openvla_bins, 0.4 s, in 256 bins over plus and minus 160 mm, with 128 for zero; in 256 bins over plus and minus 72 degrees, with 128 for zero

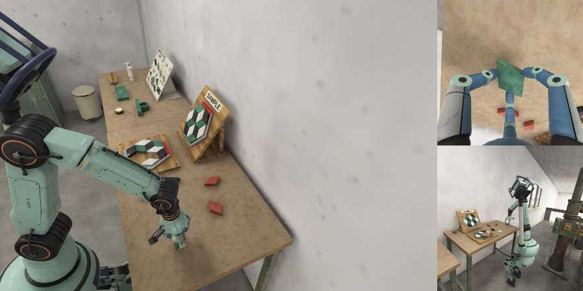R -144 326 866, 5 74 67, -41 -60 69, 48, tips 0 -31 146, 30 16 146, -28 15 147. Base. Camera 871, 3 -77 -63

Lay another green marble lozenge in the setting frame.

96 71 183 136 122 100 61 128 128 128 128 128 128 128 129 128 128 128 128
